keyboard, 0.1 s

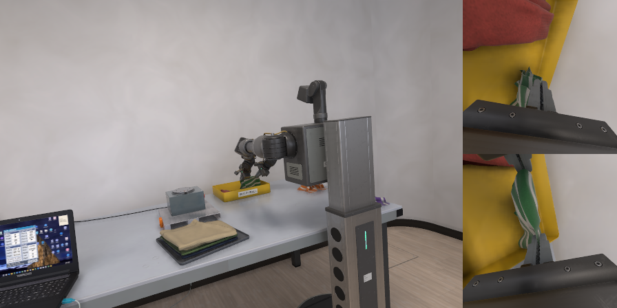R 153 432 2045, -48 64 61, -23 -76 61, 3. L 32 430 2000, -27 65 71, -23 -76 61, 2. Base. Camera 545, -1 12 99, 99 11 0

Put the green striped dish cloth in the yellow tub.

R> d3 f9 s9 k2 l1 x3 L> d3 f9 s9 k2 l1 x2
